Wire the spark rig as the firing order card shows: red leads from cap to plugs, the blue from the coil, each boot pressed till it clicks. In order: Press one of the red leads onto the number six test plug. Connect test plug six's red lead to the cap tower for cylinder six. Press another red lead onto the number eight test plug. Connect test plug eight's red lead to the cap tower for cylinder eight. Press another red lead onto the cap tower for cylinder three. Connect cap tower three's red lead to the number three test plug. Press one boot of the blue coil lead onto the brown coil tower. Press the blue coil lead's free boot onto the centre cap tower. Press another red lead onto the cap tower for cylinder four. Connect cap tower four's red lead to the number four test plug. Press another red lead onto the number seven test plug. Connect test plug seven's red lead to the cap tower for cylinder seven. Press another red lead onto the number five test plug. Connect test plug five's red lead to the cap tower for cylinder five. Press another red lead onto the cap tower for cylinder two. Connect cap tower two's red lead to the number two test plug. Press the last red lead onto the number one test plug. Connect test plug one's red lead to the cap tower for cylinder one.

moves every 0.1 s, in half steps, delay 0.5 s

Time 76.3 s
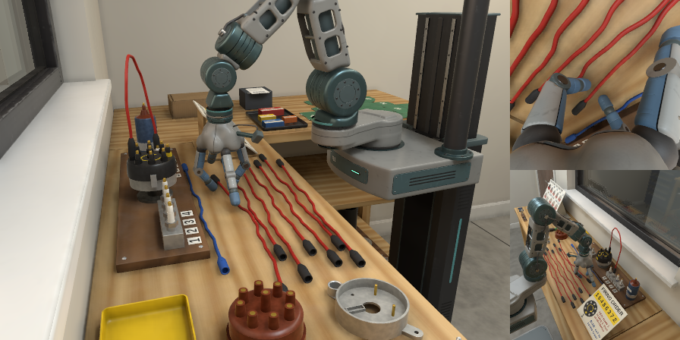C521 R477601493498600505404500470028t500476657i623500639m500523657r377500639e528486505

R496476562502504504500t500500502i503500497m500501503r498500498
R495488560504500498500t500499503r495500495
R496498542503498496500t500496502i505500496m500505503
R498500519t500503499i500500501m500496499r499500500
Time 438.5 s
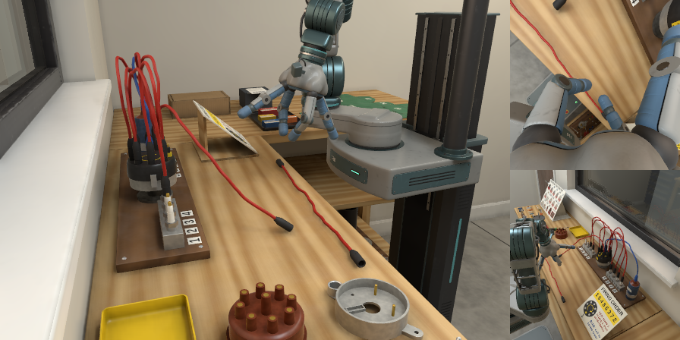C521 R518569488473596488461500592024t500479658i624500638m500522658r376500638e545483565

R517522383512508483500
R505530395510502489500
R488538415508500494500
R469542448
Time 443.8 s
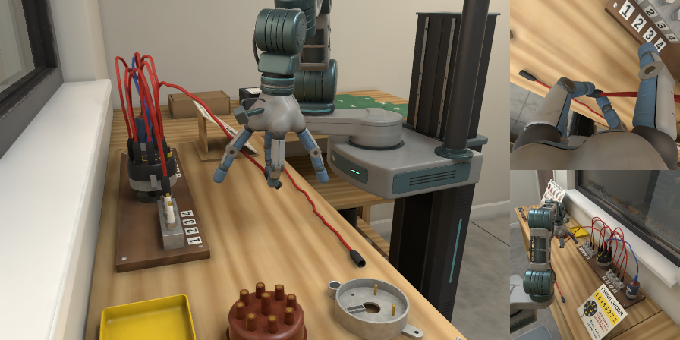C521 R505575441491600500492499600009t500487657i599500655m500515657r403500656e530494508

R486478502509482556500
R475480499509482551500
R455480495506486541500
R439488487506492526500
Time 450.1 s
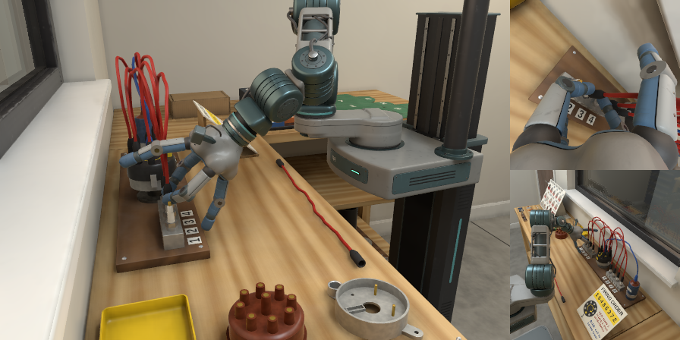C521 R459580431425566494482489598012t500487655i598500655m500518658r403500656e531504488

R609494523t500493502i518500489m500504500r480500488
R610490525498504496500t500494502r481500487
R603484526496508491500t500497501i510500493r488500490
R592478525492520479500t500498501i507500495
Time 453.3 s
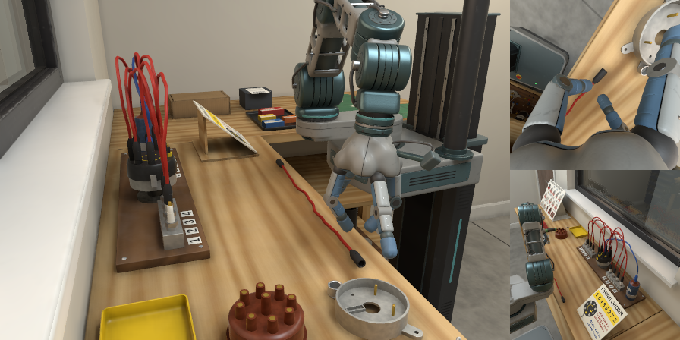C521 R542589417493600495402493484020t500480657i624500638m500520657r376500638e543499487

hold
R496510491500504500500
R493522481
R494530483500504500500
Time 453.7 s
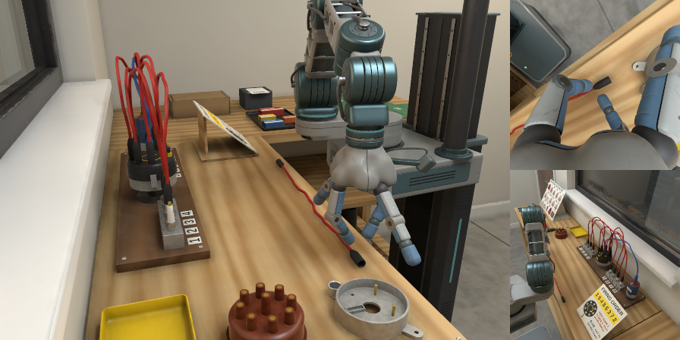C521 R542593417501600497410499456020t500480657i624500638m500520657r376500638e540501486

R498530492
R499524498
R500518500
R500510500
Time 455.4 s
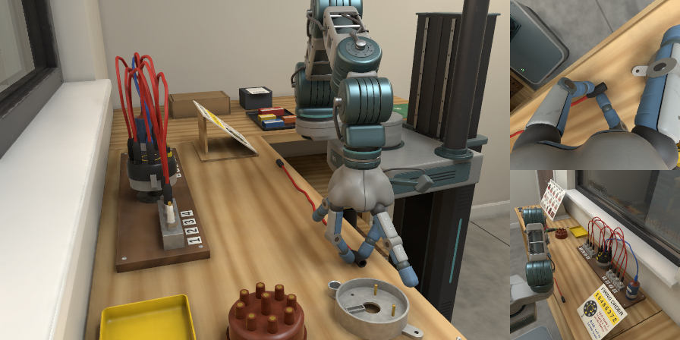C521 R541601413501600497409500458012t500485658i624500638m500516658r376500638e539505481

Ri493500505r507500505
Ri493500505r507500505
R501490502i493500505r507500504
R501468502i496500502r507500504
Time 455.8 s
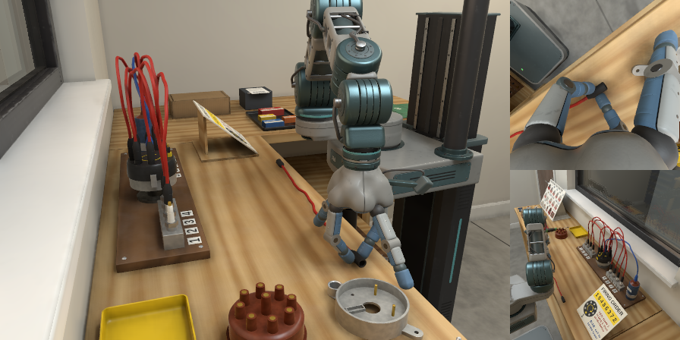C521 R541601413501600496409500458009t500487657i616500645m500515657r384500645e539506481

R492442502i500500499r508500504
R477424507497502499500i504500498r507500504
R457424512495500503500
R442438517493492512500
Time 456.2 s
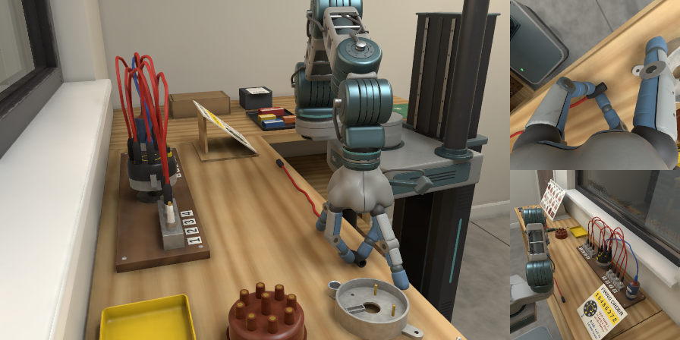C521 R541601414501600497409500458009t500487657i608500651m500515657r392500650e539506481

R442454517493482519500
R451464514496476524500
R459470511502472528500
R464474508508470530500
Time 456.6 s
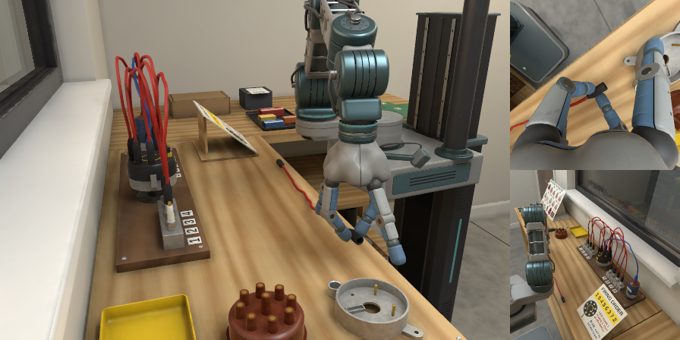C521 R538588414501600495409499458009t500487657i608500651m500515657r401500655e538501485

R468478507510468531500
R468478507516468532500
R469478508521468534500
R469478506524468537500
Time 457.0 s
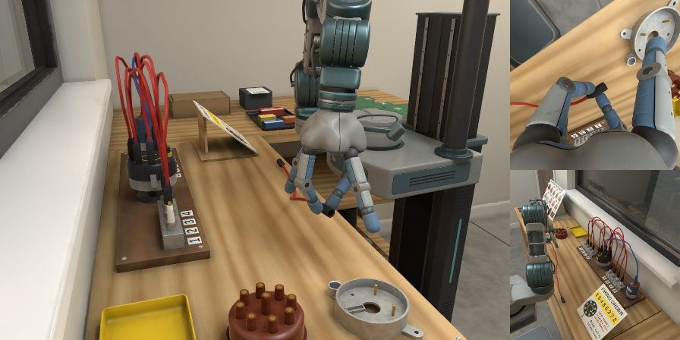C521 R526578418489599490417485447009t500487657i609500650m500515657r402500656e537496493

R470478508530468539500
R470478508533468542500
R472482507536468543500
R472482507539468544500
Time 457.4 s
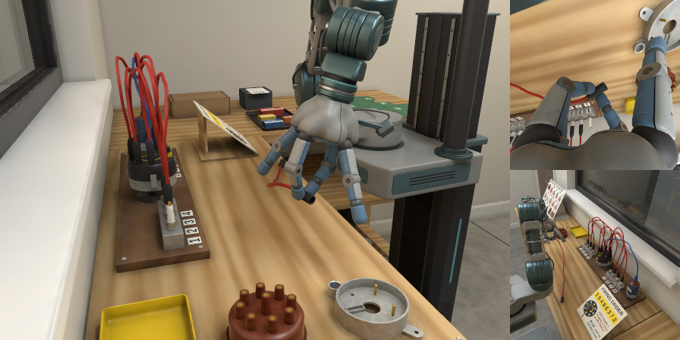C521 R518573419470595494436475428009t500487657i609500650m500515657r402500656e542494491

R470482508541470545500
R469484506541472545500e547508444
R462484505538480537500e538502449
R450482506532488529500e521506452
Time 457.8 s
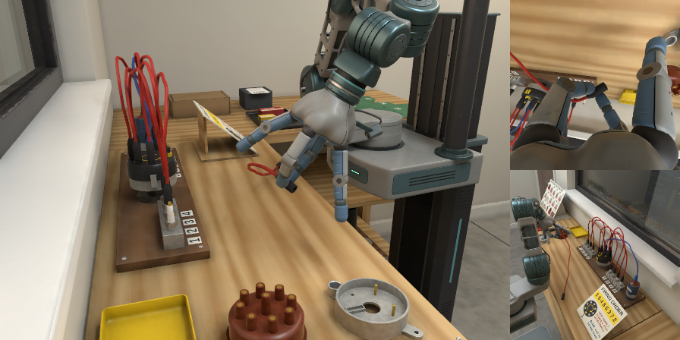C521 R511568421446584502462478410009t500487657i609500650m500515657r402500656e549494482

R435488507523496520500e502506466
R429498505e484502481
R428508501
R424516499
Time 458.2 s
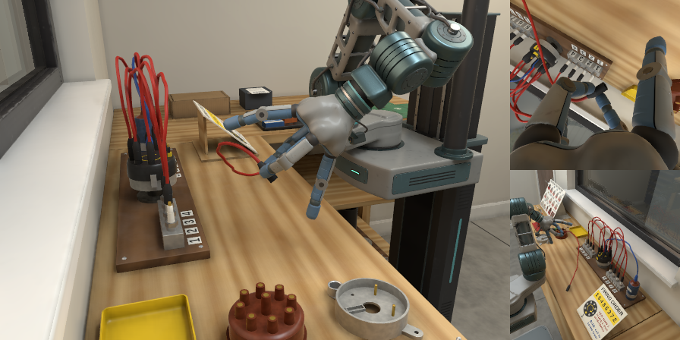C521 R504564423423563510486498401009t500487657i609500650m500515657r402500656e558496471

R423522497
R427522495
R428522497
R428522497
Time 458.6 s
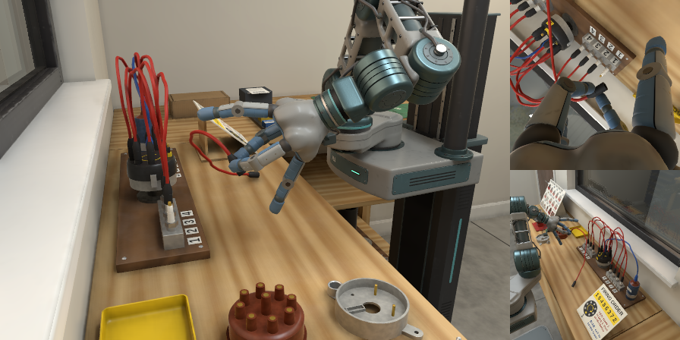C521 R490562424416552515488510401009t500487657i609500650m500515657r402500656e559497464

R437518497
R450514497
R469510499
R486504498
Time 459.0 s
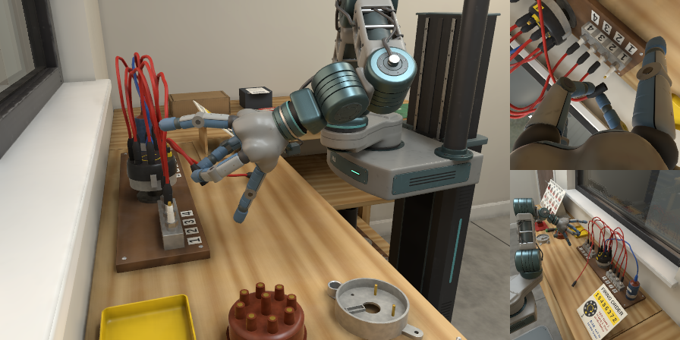C521 R474566424416552516488510401009t500487657i609500650m500515657r402500656e550500462

R497500499500498500500
hold
hold
hold
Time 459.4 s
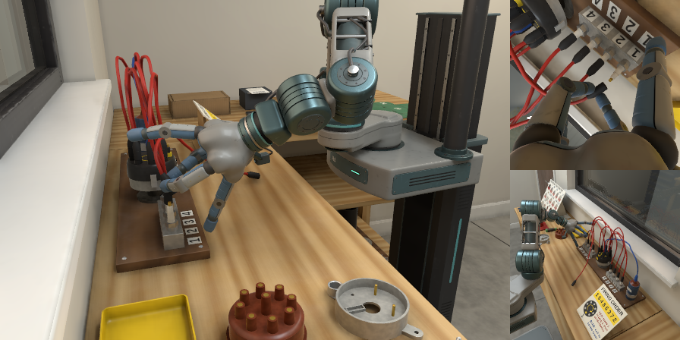C521 R461570423416552516488510401009t500487657i609500650m500515657r402500656e542503460

hold
hold
hold
hold
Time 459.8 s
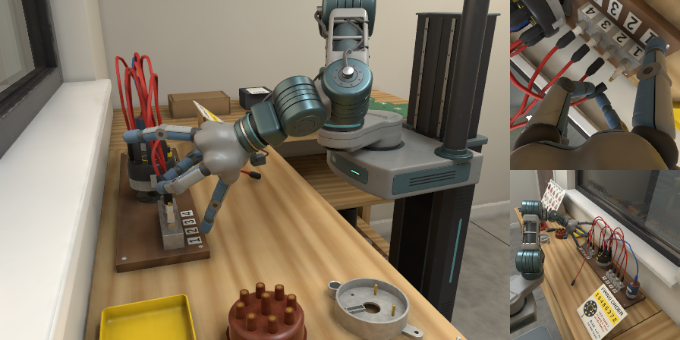C521 R461570423416552515489510401009t500487656i609500650m500515657r402500656e541504460

R499506498497504493500
R496514497495508485500
R496518497
R497516499
R500514500499500498500
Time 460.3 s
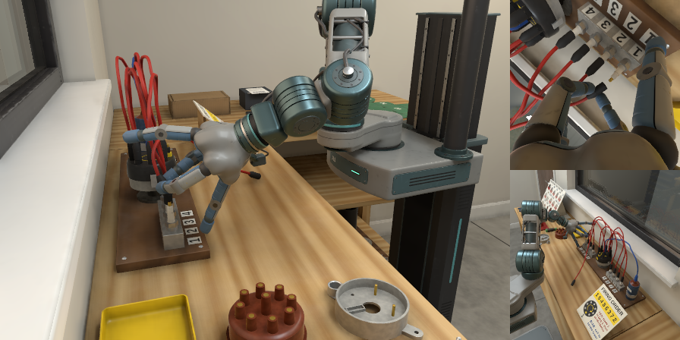C521 R461570423416552515489510401009t500487656i609500650m500515657r402500656e541504460

R501512502
R501510502
R500508500500500496500t500512494m500479488
R498506501497500475500
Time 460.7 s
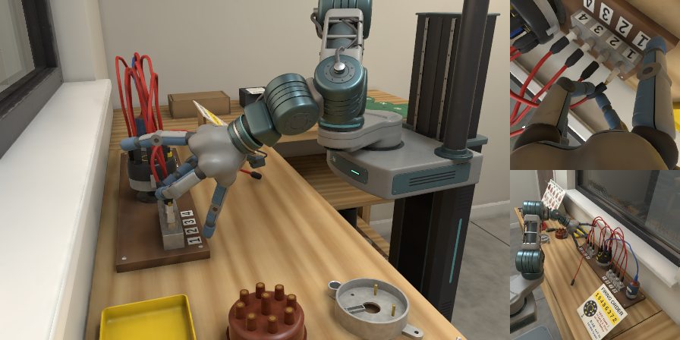C521 R460573423420557516486508401009t500487656i609500650m500515657r402500656e540504460

R493502503490500452500
R488500503486500434500
R488500503487500426500
R490500503489498439500
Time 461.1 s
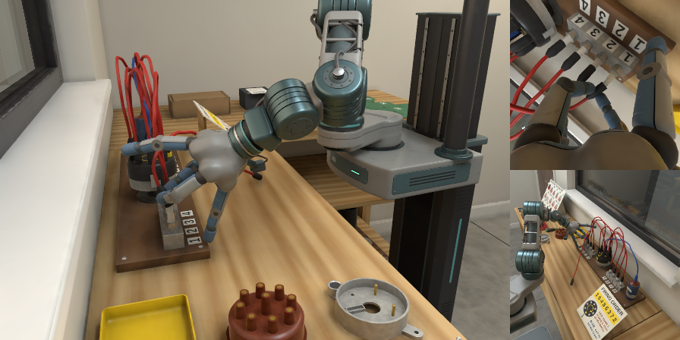C521 R460575423420558516486508401009t500487656i609500650m500515657r402500656e540505460

R492500502492498460500
R500502500500498496500
R508504498506500531500
R515506499512500558500
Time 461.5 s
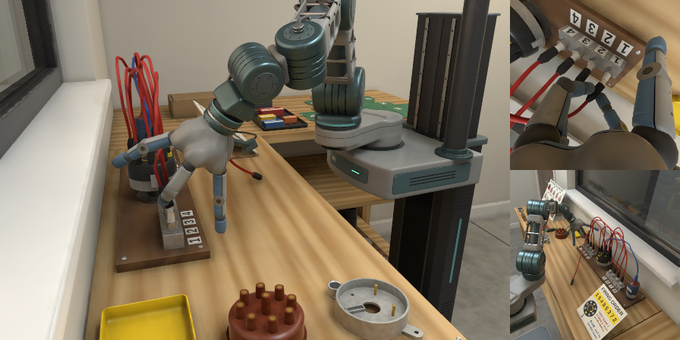C521 R460576423446583511487505401009t500486657i609500650m500514657r402500656e533501467

R519508498516500570500
R516506497513500560500
R511506499509500542500
R504508500504500522500
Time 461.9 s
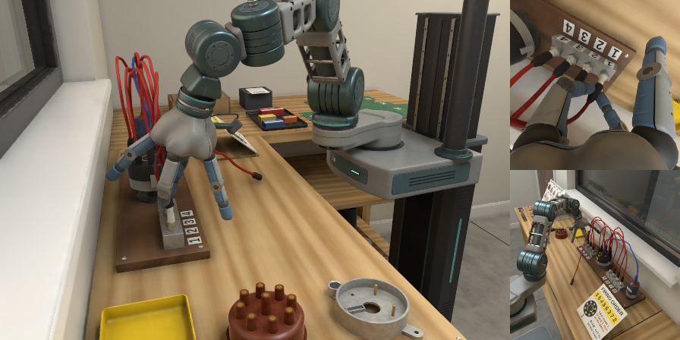C521 R460576423461592508489504401009t500486657i609500650m500514657r402500656e525502470

R503512501503500510500
hold
hold
hold
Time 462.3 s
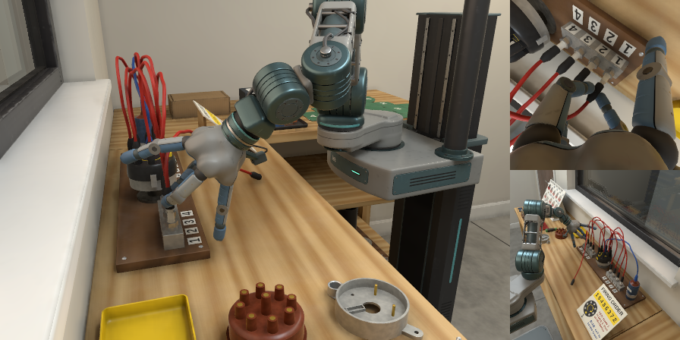C521 R462576422427566515486507401009t500486657i609500650m500514657r402500656e538502463

hold
hold
hold
hold
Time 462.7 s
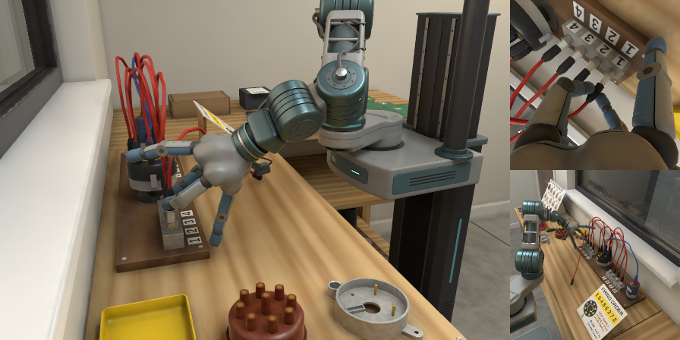C521 R463577422422560516486508401009t500486657i609500650m500514657r402500656e540505459

hold
R498504501498498492500t500506497m500490495
R496502502496496487500t500499500m500499500
R495500503494494483500t500498500m500502500
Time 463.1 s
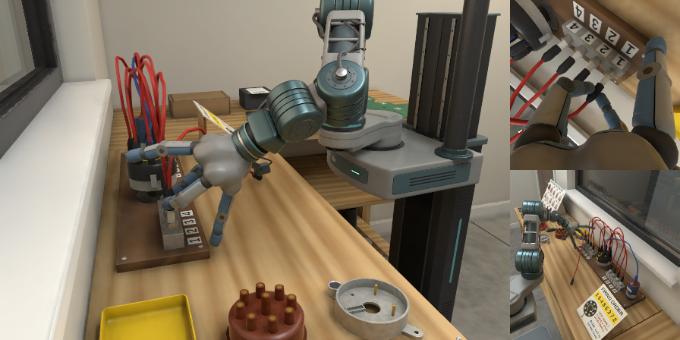C521 R463577422422560516486508401009t500486657i609500650m500514657r402500656e540505459

R495498503493494481500t500497500m500504500
R494490501492492479500
R494482501491492480500
R495480503491494482500t500499500i503500498r495500498
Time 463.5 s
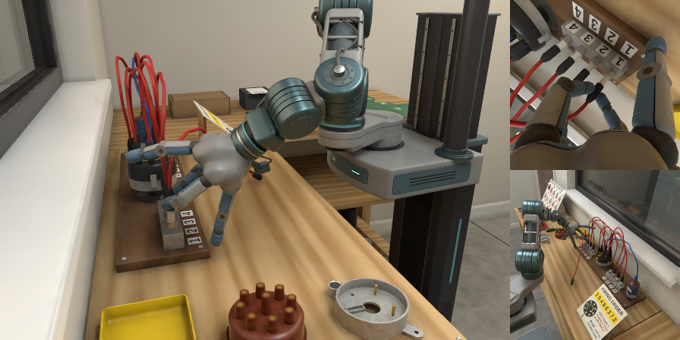C521 R463577422424563515487507401010t500485657i609500650m500514657r402500656e540504460

R497484504493496486500
R500490500t500499500i507500495r488500493
Rt500499500i507500495m500501500r488500493
Rt500499500i506500495r488500492
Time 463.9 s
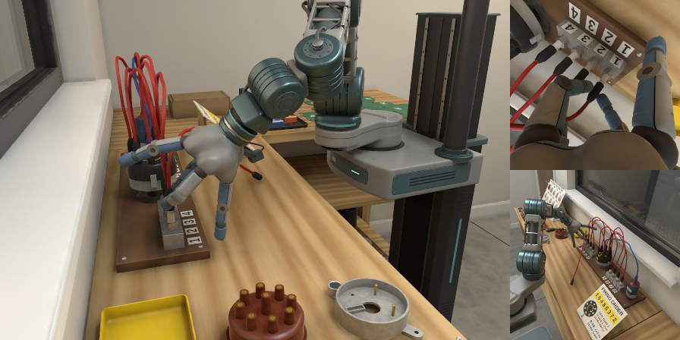C521 R462577422431572509492504400016t500482657i609500650m500518657r402500656e537499467

Ri506500495r489500492
Rt500505500i507500493m500496500r488500490
Rt500505500
Rt500505500
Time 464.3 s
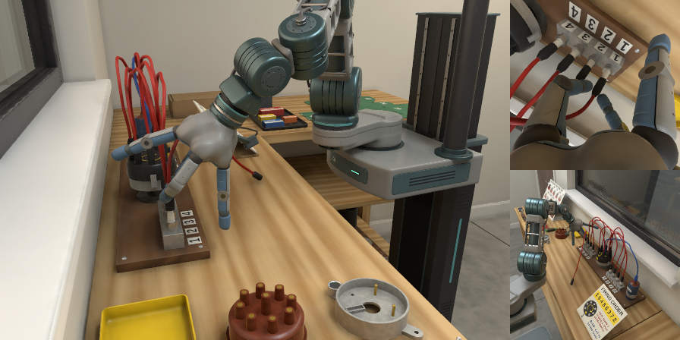C521 R461574422438578503495500400018t500481657i614500647m500518657r394500652e534496474

Rt500499500m500496501
Rt500499500m500496501
Rm500498500
Rt500513494i499500501m500486491r501500501
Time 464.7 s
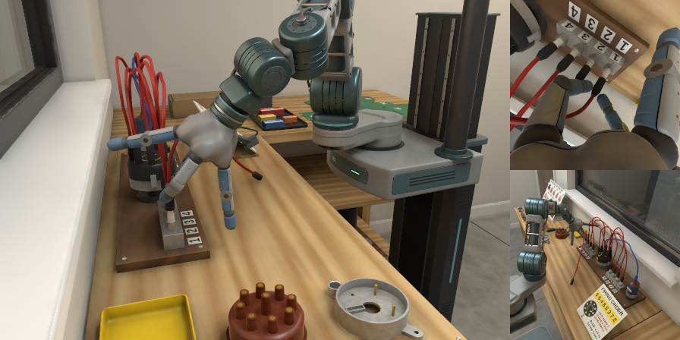C521 R461574422438578503495500400015t500483657i622500640m500517657r380500641e534496474

Rt500520489i495500505m500475483r505500505
Rt500516491i493500506m500480487r507500506
R500506500t500515492i493500506m500479487r507500506
R500512500i493500505m500478486r507500505
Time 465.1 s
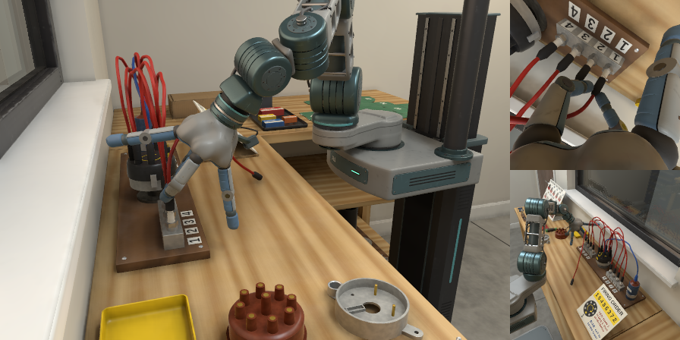C521 R462574422438578503495500400012t500483658i624500638m500514658r376500638e534496474

R500516500t500517491i493500505m500476484r507500505
R500522500501498497500t500520488i493500505m500472480r507500505
R500524500t500523486i493500505m500468476r507500505
R500522500t500525483i493500505m500465472r507500505
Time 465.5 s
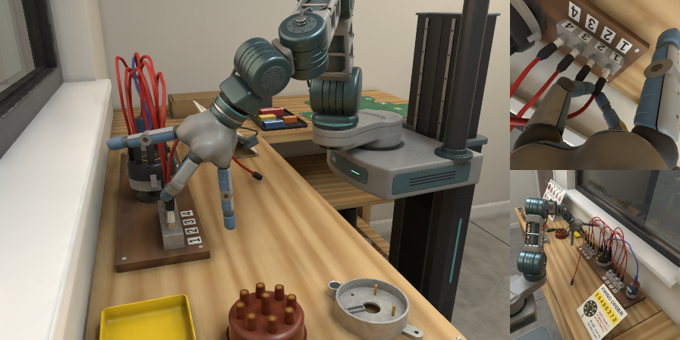C521 R461574422438578503495500400007t500486656i619500643m500512657r381500643e534496474

R500526500t500528481i496500503m500461468r504500503
R500526500t500529480i499500500m500460466r501500500
Ri503500498r497500498
hold
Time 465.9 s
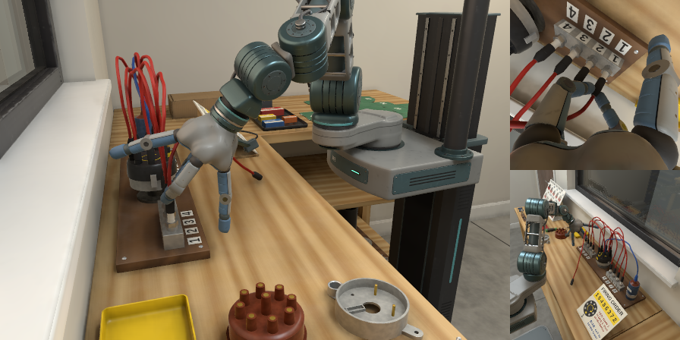C521 R461575422438578502495499400007t500487656i610500649m500512656r390500649e534496473

R500526500
hold
R500524500
R500514500502500499500
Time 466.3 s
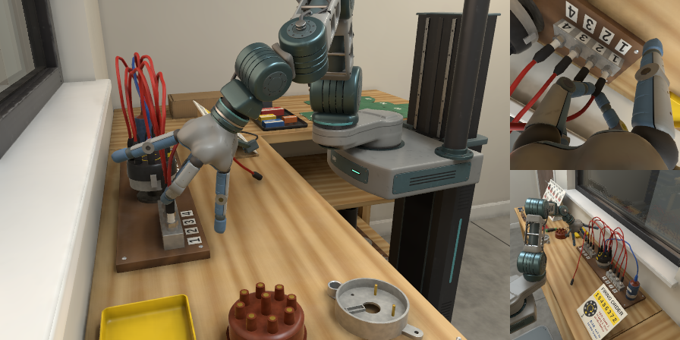C521 R461575422437578502495498400006t500487656i606500652m500512656r394500652e534496473

R500504500500500500500t500522486m500468476
R500502500t500508496m500488493
R500502500t500499500m500501500
R500502500t500497500m500503500
Rt500497500m500503500
hold
